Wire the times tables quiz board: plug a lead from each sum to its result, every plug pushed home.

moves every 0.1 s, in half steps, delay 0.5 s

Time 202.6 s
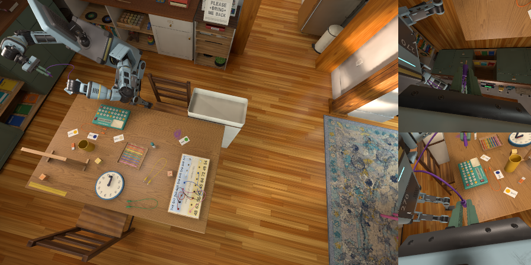C570 R228765459568571479470500405011e165754538 L279765432444571543439500421012e372770423

B489507520
B484510528
B479513536
B475515543
R503498503 B471517550
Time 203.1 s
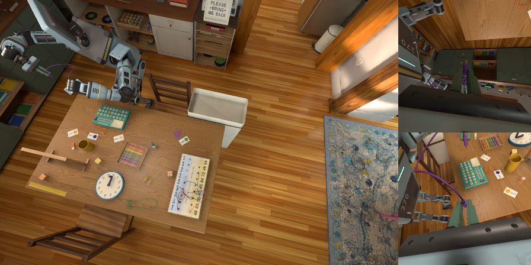C570 R229765459568571479470500405011e166754537 L279765433444571543439500421012e373770423

B467519556
B464521562
B460523568
B457524572
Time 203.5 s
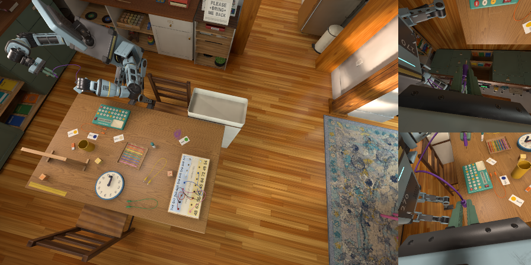C570 R243765456569571485478500402011e174754530 L296765435441571539446501416012e389770433

B455525576
L500498503 B454526579
B452527582
B451527583
